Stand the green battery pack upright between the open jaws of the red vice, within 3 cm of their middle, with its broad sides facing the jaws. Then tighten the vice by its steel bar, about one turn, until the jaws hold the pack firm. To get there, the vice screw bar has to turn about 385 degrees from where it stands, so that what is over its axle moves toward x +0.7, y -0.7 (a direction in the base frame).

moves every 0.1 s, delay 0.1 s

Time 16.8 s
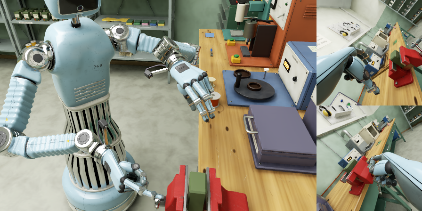C535 R495644363596517520520506402000t534619585i532667627m506563569r491558563l479557556e370645402 L529606393541587473478538590099t517469628i526353628m507353627r491437572l480439563e532610503

R498513484
R498519483i500501499
R497530484i499502498
R498537489i498503498e505522516
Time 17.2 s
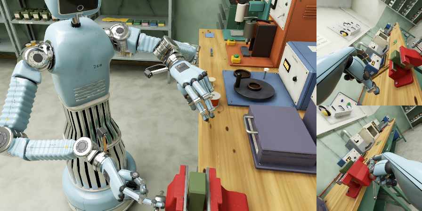C535 R494648358596517521520505402000t534619585i533664629m506563569r491558563l479557556e371647403 L529606393541587473478538590099t517469628i526353628m507353627r491437572l480439563e532610503

R499541499i497503498e507527522
R501541509i496503498
R502536520i495501499
R503529529i494500500
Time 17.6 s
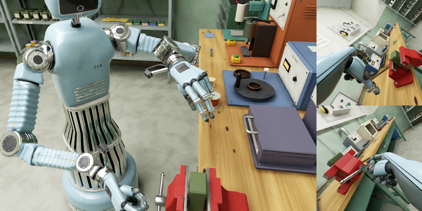C535 R494663357596517521520504402000t534619585i535668626m506563569r491558563l479557556e373657412 L529606393541587473478538590099t517469628i526353628m507353627r491437572l479439563e532610503

R504518536
R505507540i495498502
R506494540e499509513
R506482538i498492506 L500499501
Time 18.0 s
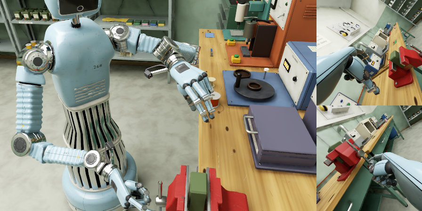C535 R496671370597517520519505402000t534619585i530674622m506563569r491558563l479557556e374666423 L529606393541587473478538590099t517469628i526353628m507353627r491437572l480439563e532610503

R506471531i500492505 L500499501
R505463523i500491506
R504458511i501490506e504487482
R503456499i503490506e504482475
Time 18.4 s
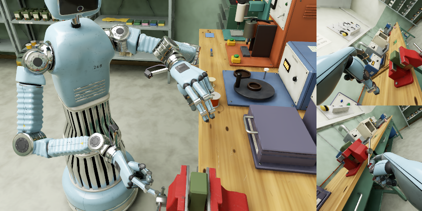C535 R498662382597518519518508402000t534619585i525671624m506563569r491558563l479557556e375666423 L529606393541587473478538590099t517469628i526353628m507353627r491437572l479439563e532610503

R501459487i505491505e502479474
R500464477i507495503e500477474
R497474467i507499501e496477476 L499500500
R496486462i507502499
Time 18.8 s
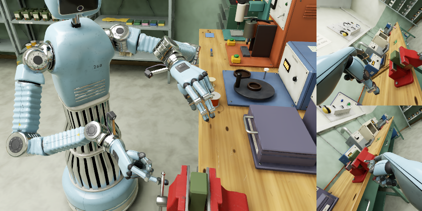C535 R498647377596517520519508402000t534619585i525658632m506563569r491558563l479557556e375658413 L529606393541587473478538590099t517469628i526353628m507353627r491437572l480439563e532610503

R495500460i508503499 L499500500
R495511461i507505497 L500499500
R495522467i505508496 L500500499
R495529474i503509495
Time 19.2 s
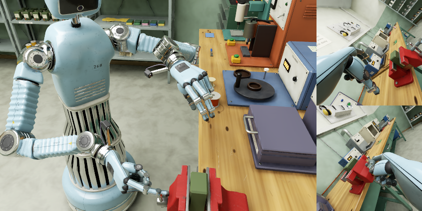C535 R496646362596517521520506402000t534619585i534654634m506563569r491558563l479557556e374652407 L529606393541587473478538590099t517469628i526353628m507353627r491437572l480439563e532610503

R496531484i500510495
R498530492i498511494e503509508
R500528499i496511494e504510510
R501525504i495510494e505512512
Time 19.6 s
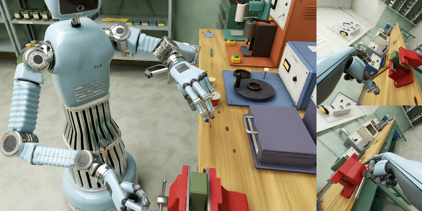C535 R495657355596517521521505402000t534619585i539663629m506563569r491558563l479557556e375655410 L529606393541587473478538590099t517469628i526353628m507353627r491437572l479439563e532610503

R502521507i495506496e505512512
R503517507i496503498e505510511
R502515507
R501514507i494497503 L500500499
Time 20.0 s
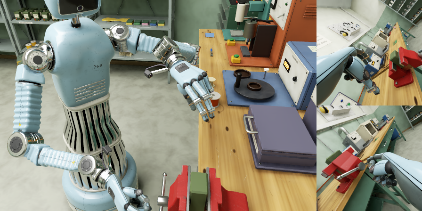C535 R496664357596517520520504402000t534619585i539674622m506563569r491558563l479557556e377660415 L529606393541587473478538590099t517469628i526353628m507353627r491437572l480439563e532610503

R501512506i489495504
R501511505i487494506 L500500500
R501510505i486492507
Ri488489509
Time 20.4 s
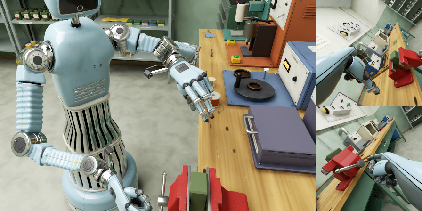C535 R497666358597517520520502402000t534619585i540678618m506563569r491558563l479557556e378662417 L529606393541587473478538590099t517469628i526353628m507353627r491437572l480439563e532610503

Ri488488509
Ri487486510
R501509503i486485511
R499504502i486483512
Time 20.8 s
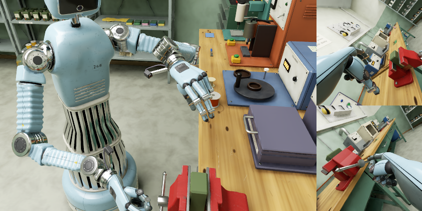C535 R497666358597517519519501402000t534619585i538677620m506563569r491558563l479557556e378662418 L529606393541587473478538590099t517469628i526353628m507353627r491437572l480439563e532610503

R496498500i485481512
R488498502i485484510
R478499504i488482510
R467500506i490482509
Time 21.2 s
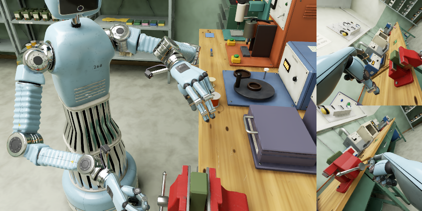C535 R494663357596517520520503402000t534619585i530670625m506563569r491558563l479557556e375660415 L530607393541587473478538590099t517469628i526353628m507353627r491437572l479439563e532610503

R462499507i492483508 L499499500
R463489505i504502499 L500499500
R466487505i508511495e463485497 L500499500
R473489504i509512494e470486497
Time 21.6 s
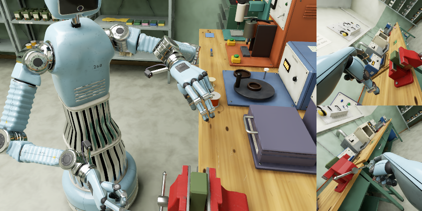C535 R478661360597517520519506402000t534619585i524657632m506563569r491558563l479557556e360658416 L529606393541587473478538590099t517469628i526353628m507353627r491437572l480439563e532610503

R480492503e479490500
R489495503e489495501
Re496498500
R500500500
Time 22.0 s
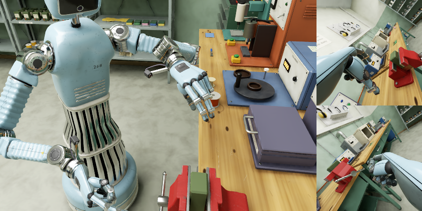C535 R471658361596517520519506402000t534619585i531666627m506563569r491558563l479557556e350654416 L529606393541587473478538590099t517469628i526353628m507353627r491437572l480439563e532610503

Ri500501500
hold
hold
hold
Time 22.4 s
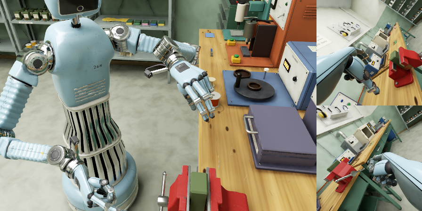C535 R471658361596517520520506402000t534619585i532667627m506563569r491558563l479557556e350653416 L529606393541587473478538590099t517469628i526353628m507353627r491437572l480439563e532610503

hold
hold
hold
hold
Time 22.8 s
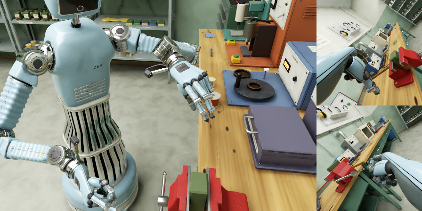C535 R471658361596517520520506402000t534619585i532667627m506563569r491558563l479557556e350653416 L529606393541587473478538590099t517469628i526353628m507353627r491437572l480439563e532610503

hold
hold
hold
hold
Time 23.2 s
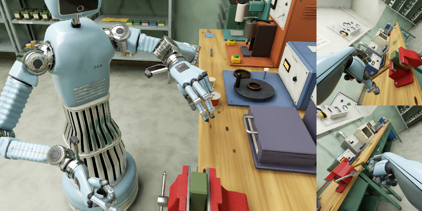C535 R471658361596517520520506402000t534619585i532667627m506563569r491558563l479557556e350653416 L529606393541587473478538590099t517469628i526353628m507353627r491437572l480439563e532610503

done
